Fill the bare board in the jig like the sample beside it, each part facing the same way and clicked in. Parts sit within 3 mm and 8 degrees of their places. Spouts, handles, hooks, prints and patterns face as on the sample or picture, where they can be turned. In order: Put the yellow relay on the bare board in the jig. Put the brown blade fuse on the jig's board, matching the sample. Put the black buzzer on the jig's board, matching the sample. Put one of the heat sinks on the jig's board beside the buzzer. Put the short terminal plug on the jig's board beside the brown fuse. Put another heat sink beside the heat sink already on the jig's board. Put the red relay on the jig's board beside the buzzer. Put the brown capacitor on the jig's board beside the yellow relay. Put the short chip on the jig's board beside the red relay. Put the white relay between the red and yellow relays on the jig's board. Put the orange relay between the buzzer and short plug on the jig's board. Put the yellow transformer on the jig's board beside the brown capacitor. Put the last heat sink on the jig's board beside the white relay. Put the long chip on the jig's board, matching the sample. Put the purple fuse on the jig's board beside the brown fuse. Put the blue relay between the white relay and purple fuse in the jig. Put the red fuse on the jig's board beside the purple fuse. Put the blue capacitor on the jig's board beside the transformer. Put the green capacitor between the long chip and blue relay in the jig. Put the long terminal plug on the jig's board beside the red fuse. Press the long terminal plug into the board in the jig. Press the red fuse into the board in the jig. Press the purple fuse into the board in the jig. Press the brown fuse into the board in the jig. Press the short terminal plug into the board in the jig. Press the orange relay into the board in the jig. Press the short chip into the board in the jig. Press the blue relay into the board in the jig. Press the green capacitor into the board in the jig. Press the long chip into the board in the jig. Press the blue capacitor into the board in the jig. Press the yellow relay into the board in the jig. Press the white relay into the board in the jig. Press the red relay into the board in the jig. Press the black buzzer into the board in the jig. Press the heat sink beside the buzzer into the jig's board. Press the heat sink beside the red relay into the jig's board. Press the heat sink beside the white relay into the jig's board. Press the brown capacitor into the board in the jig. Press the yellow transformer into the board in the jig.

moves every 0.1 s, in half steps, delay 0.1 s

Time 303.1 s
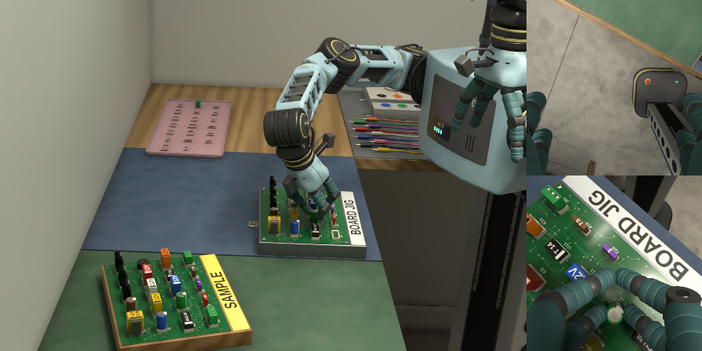C523 R532665606535586536570500429000t519495630i519508630m481514631r481486631e538608658 L585594522500600500456500590112t519566631i519434631m481434631r481566631e648574547

Rt500502500
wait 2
Rt500501499i500498499r500504499
Rt500495500i500503500m500499499r500501499
Rt500489500i500508500m500503500r500497500
Rt500488501i500510501m500504500r500496500
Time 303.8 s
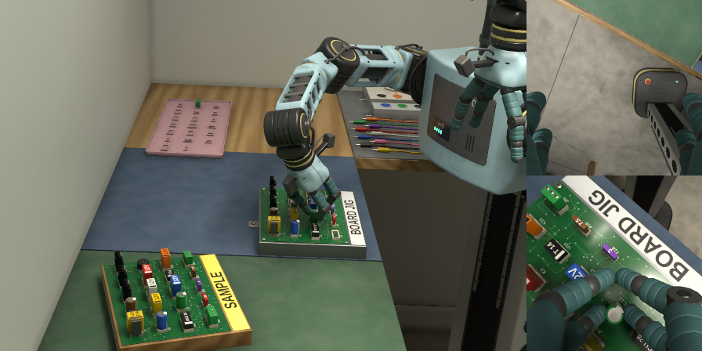C523 R532665606535587536570500429005t519490631i519511630m481516631r481485631e538608658 L585594522500600500456500590112t519566631i519434631m481434631r481566631e648574547

Rr500496500
hold
Rt500499500r500499500
hold
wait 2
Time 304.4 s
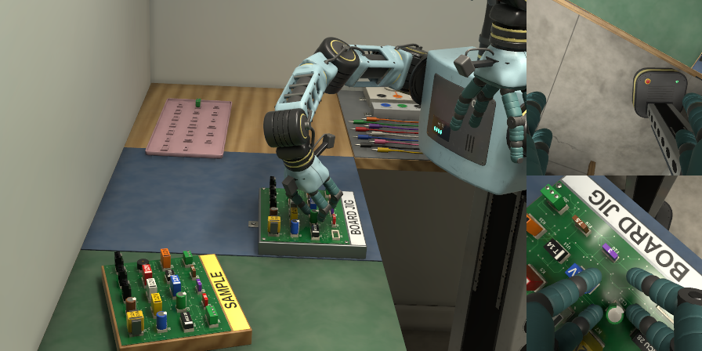C523 R531666606535586536570500429020t519482631i519518631m481519631r481481631e538608658 L585594522500600500456500590112t519566631i519434631m481434631r481566631e648574547

R502488504
R502470504
R494458527500498500500
R480456566500494500500
R467464603497490500500
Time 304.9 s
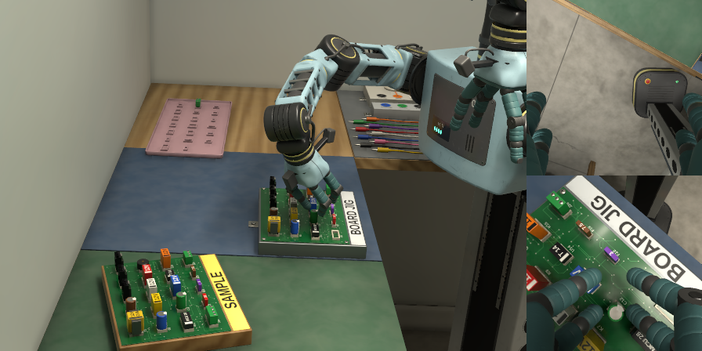C523 R531661608535587536571501430021t519482631i519518631m481519631r481481631e536604663 L585594522500600500456500590112t519566631i519434631m481434631r481566631e648574547

R460474626494486503500e455442619
R459482636492484506500
R459488636490484507500
R460492635488484510500
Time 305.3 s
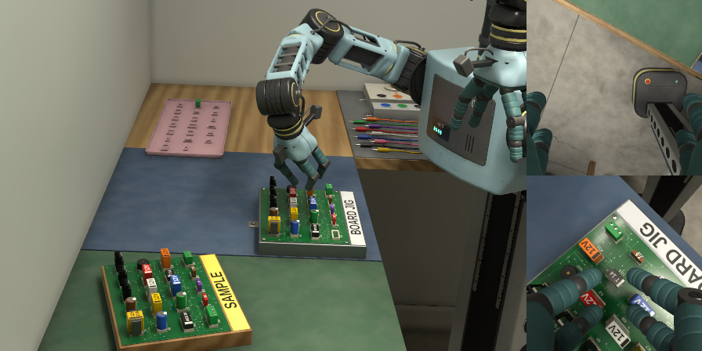C523 R524657629530589535576500435021t519482631i519518631m481519631r481481631e528594685 L585594522500600500456500590112t519566631i519434631m481434631r481566631e648574548

R460494635486486512500
R459494636483486512500
R459494639482484513500
R457496638482484513500
